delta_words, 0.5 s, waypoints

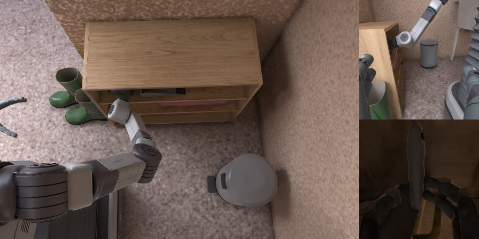R -212 1195 573, 12 26 96, 2 -97 26, 22, tips 0 -25 146, 12 14 144, -12 12 145. L -640 1087 315, 99 7 -10, -11 8 -99, 126, tips 0 75 145, 12 -74 147, -12 -74 147. Camera 1676, 2 96 27, 100 -2 0

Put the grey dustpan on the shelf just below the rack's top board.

R down 1 tipaway 0 open 16t500497500i500512502m500515501 L right 0
